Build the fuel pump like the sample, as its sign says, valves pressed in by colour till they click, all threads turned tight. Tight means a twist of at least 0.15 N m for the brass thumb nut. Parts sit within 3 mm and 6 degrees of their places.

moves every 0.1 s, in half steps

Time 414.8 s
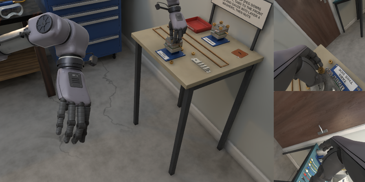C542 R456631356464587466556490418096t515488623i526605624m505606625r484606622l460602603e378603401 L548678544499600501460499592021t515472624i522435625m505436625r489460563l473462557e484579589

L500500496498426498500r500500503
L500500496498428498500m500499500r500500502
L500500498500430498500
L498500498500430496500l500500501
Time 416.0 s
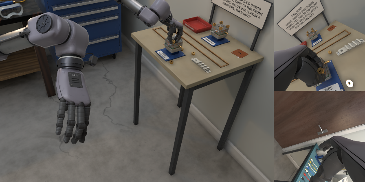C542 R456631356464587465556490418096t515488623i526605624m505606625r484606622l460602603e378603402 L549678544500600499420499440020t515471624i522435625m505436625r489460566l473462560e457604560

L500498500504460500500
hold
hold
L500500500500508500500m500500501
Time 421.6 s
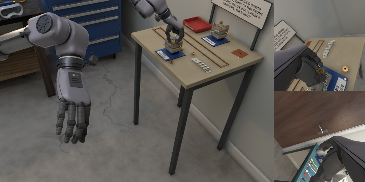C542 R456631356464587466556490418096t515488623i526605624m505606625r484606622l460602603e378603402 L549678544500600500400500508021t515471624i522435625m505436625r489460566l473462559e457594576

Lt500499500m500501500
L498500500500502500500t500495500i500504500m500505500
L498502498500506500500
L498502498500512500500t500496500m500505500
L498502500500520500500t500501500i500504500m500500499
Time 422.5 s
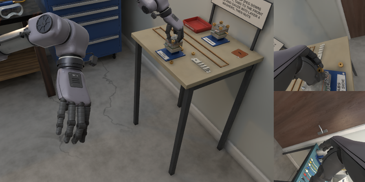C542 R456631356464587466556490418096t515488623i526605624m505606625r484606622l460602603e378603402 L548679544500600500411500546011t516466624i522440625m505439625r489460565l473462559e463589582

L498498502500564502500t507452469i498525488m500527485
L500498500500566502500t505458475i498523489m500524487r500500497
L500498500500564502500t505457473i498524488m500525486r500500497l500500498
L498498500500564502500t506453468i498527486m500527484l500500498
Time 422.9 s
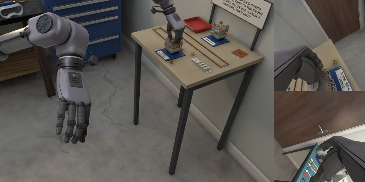C542 R456631356464587466556490418096t515488623i526605624m505606625r484606622l460602603e378603402 L548679544500600501441500581009t517464624i522441625m505440625r489460561l473462556e475581589

L498498498498564502500r500500497l500500498
L498498498498566502500l500499498
L498498498498566500500r500499497l500499498
L498498498498562500500
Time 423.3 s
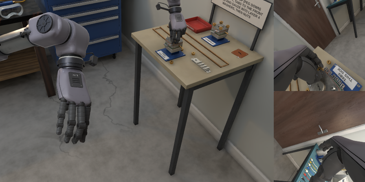C542 R456631356464587466556490418096t515488623i526605624m505606625r484606622l460602603e378603402 L548679544500600500478500597008t517464624i522441625m505441625r489460559l473462554e486580587

L498498498500542502500m500526484r500499498l500499498
L496498498500518502500
L496498498
Lt504453468r500498499l500499499
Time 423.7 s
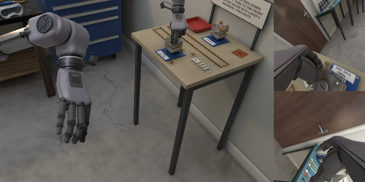C542 R456631356464587466556490418096t515488623i526605624m505606625r484606622l460602603e378603402 L548679544500600500502500600008t518464624i522441625m505441625r488459556l472461551e489582585

L496498498500504502500
L496498498500526500500
L494498499500548500500
L496498500502538500500t503453468i498525487
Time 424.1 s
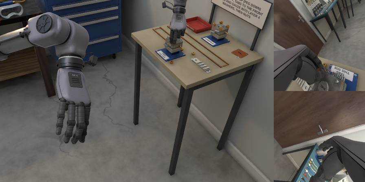C542 R456631356464587466556490418096t515488623i526605624m505606625r484606622l460602603e378603402 L547679544500600499519501598004t517463623i521448622m505440625r488457556l472460551e491585582

L504498500502516500500i499515492m500529482
hold
Li499513493m500529481
L504498498500504500500
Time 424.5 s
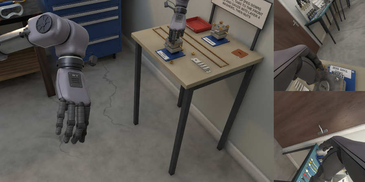C542 R456631356464587466556490418096t515488623i526605624m505606625r484606622l460602603e378603402 L547679545500600500526500597004t516463623i521448622m505439625r488457556l472460551e492586581

L506498498500526500500
L506498498502546500500
L506498498502540500500
L511496493t505456471i499515493m500532480
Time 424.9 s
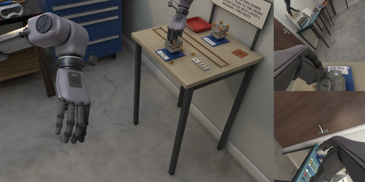C542 R455631357464587466556490418096t515488623i526605624m505606625r484606622l460602603e378603402 L546679545499600500546501589000t516460622i521452620m505439625r488457556l472460551e494589576

hold
hold
L513496491t503463478i499510494m500527484
L515494491t501484494i500504498m500511496
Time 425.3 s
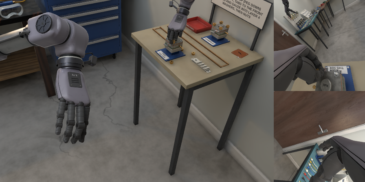C542 R455631357464587466556491418096t515488623i526605624m505606625r484606622l460602603e378603402 L546679545498600500549501587000t515461623i520456620m505439626r488457556l472460551e495589576

Lt500499500i500499500m500500501
L515492491t500500499m500499500
L513492493500498496500t499500499i500498500
L511494493500494496500t498500499i500498500m500500499
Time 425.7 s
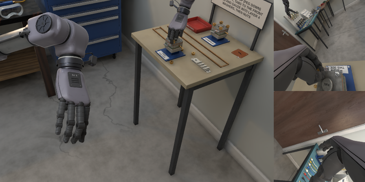C542 R455631357464587466556490418096t515488623i526605624m505606625r484606622l460602603e378603402 L547678545499600500549501587004t517463623i520454620m505436627r488457556l472460551e495589576

L511496491500488498500t498501499i500496500m500499499
L511496491500476498500t498507500i501488503m500496499r500501502l500501502
L509498491500440498500t498510501i502480505m500494498r500501505l501502505
L509500491500404498500t499509501i502475506r500501505l501503506
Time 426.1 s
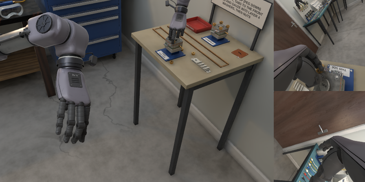C542 R456631357464587466556491418096t515488623i526605624m505606625r484606622l460602603e378603401 L547678546499600501520500598015t515470623i521450620m505431625r488458559l473461554e492586581

L509500487500392498500t500504501i502472506r500501505l500502505
L511504487500396496500t500502501i503471506m500501500r500501505l500500504
L513504487500422496500i503469506r500501504
L511504493498458496500i502473505m500503501r500501503l500500502
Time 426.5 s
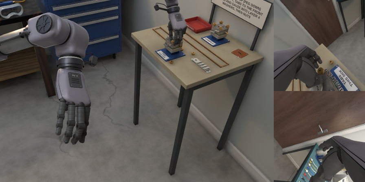C542 R456631356464587466556490418096t515488623i526605624m505606625r484606622l460602603e378603402 L548678544499600500459500591033t515473624i524420626m505431625r489459564l473462559e482579589

Lt500499500i499505500r500501502
Li499515499m500503500
Li498517499
hold
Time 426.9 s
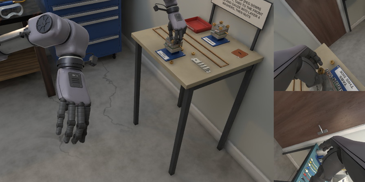C542 R456631356464587466556490418096t515488623i526605624m505606625r484606622l460602603e378603402 L548678544500600499457501590025t515472624i522432626m505434625r489460566l473463559e481579590

hold
L498502500
hold
hold
hold
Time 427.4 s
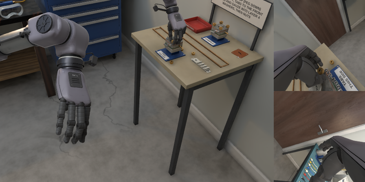C542 R456631356464587466556490418096t515488623i526605624m505606625r484606622l460602603e378603402 L548678544500600499457501590024t515472624i522434626m505434625r489460566l473463560e481579590

L500500502502538502500i500502500m500501500
L500500502502578500500t500498499i500503499
L506496500498602500500t500501500i500501500
L502498500498608502500t500499500i500501500m500501500
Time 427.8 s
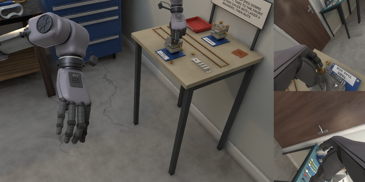C542 R456631356464587466556490418096t515488623i526605624m505606625r484606622l460602603e378603402 L548679545500600500501500600021t515471623i522436625m505435625r489460566l473463560e489582585

L500498500500606502500t501490498i500505499m500505498r500500498l500500498
L502498500500608500500t502481494i499510496m500509496r500500497l500500497
L502500500500608500500t500502501i500499500m500499501r500500501l500500501
L502500498502610502500t499506502i500495501r500500502l500500502
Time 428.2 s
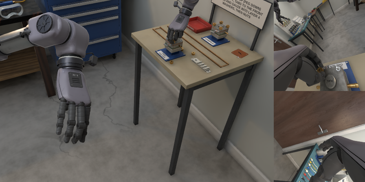C542 R456631356464587465556490418096t515488623i526605624m505606625r484606622l460602603e378604402 L548679545501600499571500571012t517466623i522439624m505438624r489460564l473463558e498593569

L502498498502608502500t497508502i500494502m500496502
L502498498502608502500i500497501
L502498498502574502500t499501500i500499500m500499500
L500498498502532502500t500499500i500501500m500501500
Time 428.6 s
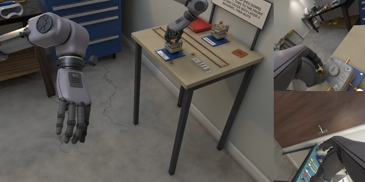C542 R456631356464587465556490418096t515488623i526605624m505606625r484606622l460602603e378604402 L548678544500600499599500513024t514473625i522434626m505434626r489460566l473463560e500601553

hold
L500500502
Lt500498500i500502500m500502500
Lt500495500i500505500m500505500
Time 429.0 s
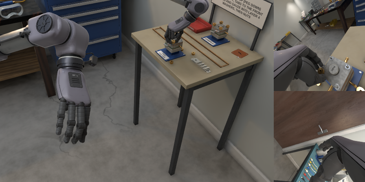C542 R456631356464587466556490418096t515488623i526605624m505606625r484606622l460602603e378603402 L548678544499600500600501507021t515471625i522435626m505436626r489460566l473463560e500602552

L498500500t500494500i499506500m500506500
L498500500500494500500t500494500i499506500m500506500
L498500500500484500500t501500499i499507499
L498502502500452500500t501493498i500503499m500503499
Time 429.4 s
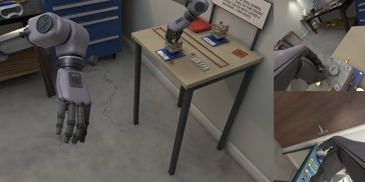C542 R456631356464587466556490418096t515488623i526605624m505606625r484606622l460602603e378603402 L548678544500600500599500512014t514470625i521441626m505440626r489460566l473463560e500601554

L498502500500414498500t502481494i499508497m500508496r500500498l500500498
L500500502500390498500t503469488i499511495m500512493r500500497
L498498500500386500500t505466486i499514494m500516491l500500497
L498498500498386500500i499514494r500500497
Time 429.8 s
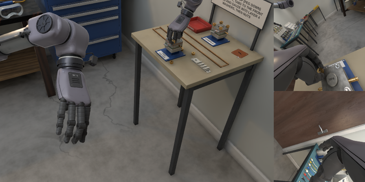C542 R456631356464587466556490418096t515488623i526605624m505606625r484606622l460602603e378603401 L548679545500600501576499565010t512467624i521443625m505441626r489460564l473463558e497593570

L498498498498384500500t507469486r500500497l500500498
L498498498498386500500l500500498
L498498500498386498500t508469486r500500497l500500498
L498500500500396498500
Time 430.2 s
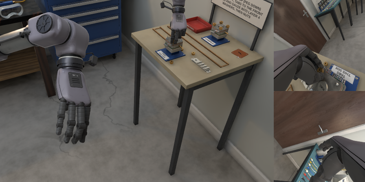C542 R456631356464587466556490418096t515488623i526605624m505606625r484606622l460602603e378603401 L548678544499600501492499600010t513466624i521442625m505440626r489460561l473463555e487581586

L498500500500412498500t507470487i499515494m500517491r500499497l500499498
L498500500500422498500
L498500500500426498500
L498498500500428498500i499516493r500499498l500499498
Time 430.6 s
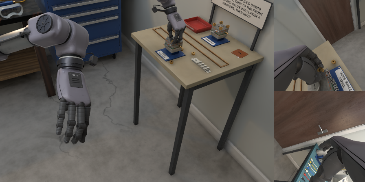C542 R456631356464587466556490418096t515488623i526605624m505606625r484606622l460602603e378603401 L548678544499600500438499578010t515466624i521441625m505441625r488459558l473462553e475581589

L498498500500428498500
L498498500500426498500
L498500500500424498500
L498500500502424498500i499517493r500499500l500499499
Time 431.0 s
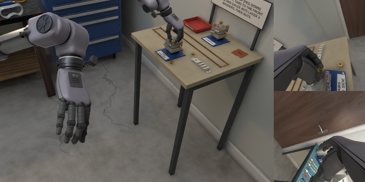C542 R456631356464587465556490418096t515488623i526605624m505606625r484606622l460602603e378603402 L548678544499600499407500536010t515465624i522441625m505441625r488458556l472461552e461589581

L500498500502414498500
L500500500502398500500
L500498500502388500500
L500498500502384500500
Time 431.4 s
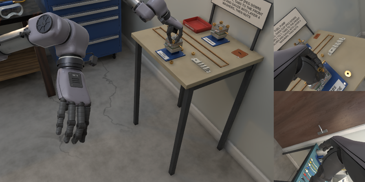C542 R456631356464587465556490418096t515488623i526605624m505606625r484606622l460602603e378603402 L548678544499600499406499467010t515465624i522441625m505441625r488457556l472460551e455600567

L500498502502386500500
L500498502502384500500
L500498502502384500500
L500498502502384502500t502471487
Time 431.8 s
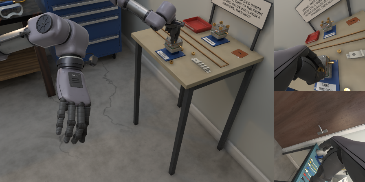C542 R456631356464587465556490418096t515488623i526605624m505606625r484606622l460602603e378603402 L549678544501600499460499408010t516466624i522441625m505442625r488457556l472460551e463609549

L498498502502416502500
L498498500502460502500
hold
Lt502473489i499516494m500514493
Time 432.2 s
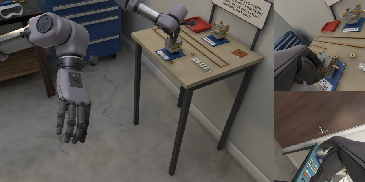C542 R456631356464587466556490418096t515488623i526605624m505606625r484606622l460602603e378603402 L549678544501600500498500400010t515466624i522441625m505442625r488457556l472460551e472611543

Lt503472488m500515493
L498498502t501486496i499508498m500507497
L500496502t500500499i500500499m500501500
L500496502500500500500t500501500i500499500m500500499
Lm500499500
L500498500500502500500t500499500i500499500m500499499
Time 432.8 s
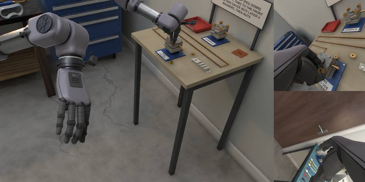C542 R456631356464587466556490418096t515488623i526605624m505606625r484606622l460602603e378603402 L549678544500600500498500400014t515469625i522439625m505440626r488457556l472460551e472611543

L500498500500504500500t500500499i500499500m500499500
L500500500500510500500t500503499i500495499m500495499r500500501l500500501
L500500500500516500500t500504499i501495499m500495499r500502505l500501504
L500500500500542500500t500503500i500497500m500496500r500503506l501503505
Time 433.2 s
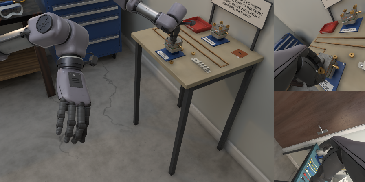C542 R456631356464587466556490418096t515488623i526605624m505606625r484606622l460602603e378603402 L549678544500600500493500400019t515470624i522437625m505437625r488457557l472460551e471611544

L500500498500580500500t500501500m500499500r500502507l501502506
L498500500500606500500t500499501r500501505
L498500500500614500500i500501500m500501500l500500503
L498498500500616498500r500500502l500500502
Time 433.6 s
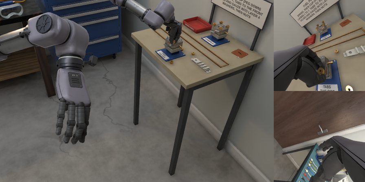C542 R456631356464587466556490418096t515488623i526605624m505606625r484606622l460602603e378603401 L549678544499600501432500427022t515472625i522435625m505436624r489460565l473462558e459606555

L498500500498616498500m500499501
L498500500498616500500
L498498500498616500500
L498498500498604500500
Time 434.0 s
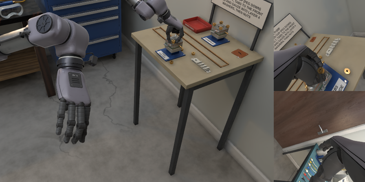C542 R456631356464587466556490418096t515488623i526605624m505606625r484606622l460602603e378603401 L548678544499600501400499491021t515471625i522435625m505435625r489460566l473462559e457595574

L500498502498586498500
L500498500498578498500
L500498502498574500500
L500500502498572502500
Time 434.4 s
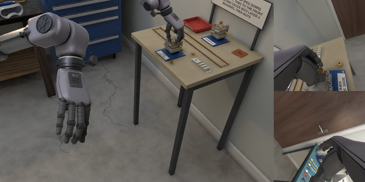C542 R456631356464587466556490418096t515488623i526605624m505606625r484606622l460602603e378603401 L548678544500600500418500557021t515471625i522435625m505435625r489460566l473462559e466586585

L500500502500572502500
L500498500500574502500
L500498500500576502500
L502498498498578502500
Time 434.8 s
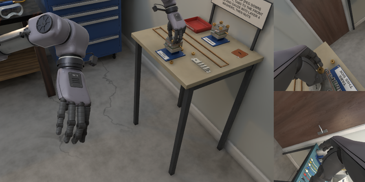C542 R456631356464587466556490418096t515488623i526605624m505606625r484606622l460602603e378603402 L548678544500600501457499590021t515471625i522435625m505435625r489460566l473462559e480579590

L502498498498590502500
L500496500498600502500
L500498500498612502500
L500500502500612502500
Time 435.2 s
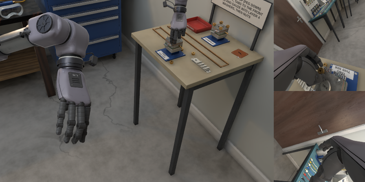C542 R456631356464587465556490418096t515488623i526605624m505606625r484606622l460602603e378603402 L548678544501600500517500599021t515471625i522435625m505435625r489460566l473462559e492585581

L502500500502614502500
L502500502502614502500
L502500500502614504500
L500500498504612504500
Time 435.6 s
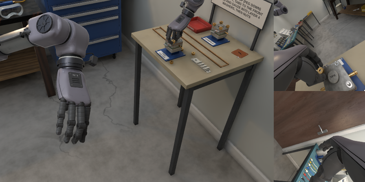C542 R456631356464587465556490418096t515488623i526605624m505606625r484606622l460602603e378604402 L549678545501600499589500546021t515471625i522435625m505435625r489460566l473462559e500597563

L500498498504590502500
L500498498504546502500
hold
hold
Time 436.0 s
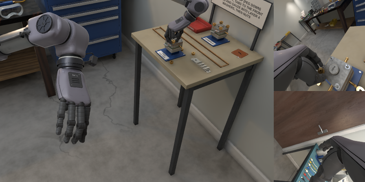C542 R456631356464587466556490418096t515488623i526605624m505606625r484606622l460602603e378603402 L549678544500600500600500507021t515471625i522435625m505435625r489460566l473462559e500601553

hold
L498502500t500496500i500503500m500504500
L498502500500498500500t500494500i500505500m500505500
L496502500500492500500m500505500
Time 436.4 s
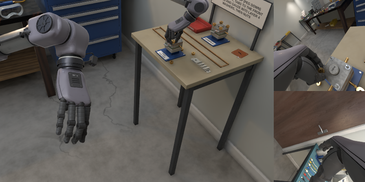C542 R456631356464587466556490418096t515488623i526605624m505606625r484606622l460602603e378603402 L548678544500600500600500508015t515469625i522438625m505439625r489460566l473462559e500602553

L498500502500480500500t500499500i500505500m500505500
L498502502500444500500i499505500m500506500
L496502500500410500500t500495499i500501500m500501500
L498500502500390500500t502482495i500505498m500504497r500500499l500500499
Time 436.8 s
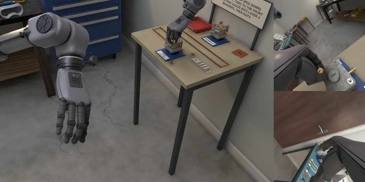C542 R456631356464587466556490418096t515488623i526605624m505606625r484606622l460602603e378603401 L548678544500600501585499552014t514470625i522441626m505441626r489460566l473462559e500598561

L498500502498386500500t504471489i499510495m500509494r500500497l500500497
L498498500498384500500t506465485i499515494m500515492
L496498498498384500500i499515494r500500497
L496498498498384498500t505469486i499516494r500500497l500500498
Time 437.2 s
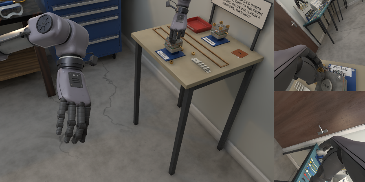C542 R456631356464587466556490418096t515488623i526605624m505606625r484606622l460602603e378603401 L548678544499600501518499598010t514466625i522441625m505441625r489460562l473462556e492586580

L496498498498386498500l500500498
L498500498498402498500r500500497l500500498
L498500500500416500500r500499497l500499498
L498500500500422500500
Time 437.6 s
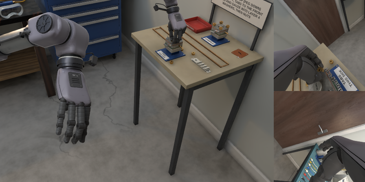C542 R456631356464587466556490418096t515488623i526605624m505606625r484606622l460602603e378603401 L548678544499600501452499588010t514465624i522440625m505441625r488459559l473462554e481579589

L498500498500426498500m500516492r500499498l500499498
L498498498500428496500
L498498498500428498500t505470487r500499498l500499498
L500498498500426498500
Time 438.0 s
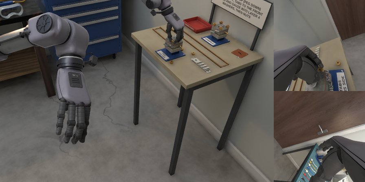C542 R456631356464587466556490418096t515488623i526605624m505606625r484606622l460602603e378603402 L548678544499600500419499558010t515465624i522440626m505440625r488458557l473461552e467585585

L500498498500422498500
L500498498502420498500
L500500498502408498500
L500500500502392498500
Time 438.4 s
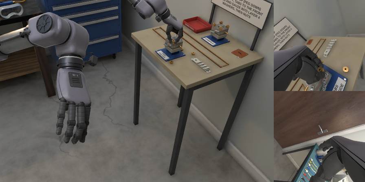C542 R456631356464587465556490418096t515488623i526605624m505606625r484606622l460602603e378603402 L548678544499600500400499502010t515465624i522440626m505441625r488458556l472461551e457594575

L502498500502386500500
L502498500502386500500
L500498502502386500500
L500498502502384500500
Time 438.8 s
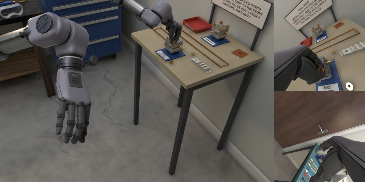C542 R456631356464587465556490418096t515488623i526605624m505606625r484606622l460602603e378603402 L548678544500600499439499420010t517465625i522440626m505442625r488458556l472461551e458606556

L500498502502384500500
L500498502502394502500
L500498502502428502500
Lt501470487i499518493m500514493r500499500l500499500
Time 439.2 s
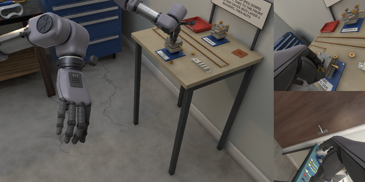C542 R456631356464587465556490418096t515488623i526605624m505606625r484606622l460602603e378603402 L549678544501600500496500400010t517465625i522440626m505442625r488458556l472461551e471611543

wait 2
L500496502t501475490i499514494m500511494
Lt500490497i500505498m500504498
L500496502500500500500t501500500i500499500m500499500
Lt500501500
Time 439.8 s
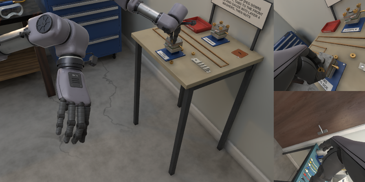C542 R456631356464587466556490418096t515488623i526605624m505606625r484606622l460602603e378603402 L549678544500600500498500400013t517467625i522439626m505441625r488457556l472460551e472611543

L502496502500502500500i500499500
L502498500500506500500t499500500m500499500
L500500500500512500500t500501500i500498500m500497500
L500500500500524500500t500504499i500495500m500494500r500501502l500501502
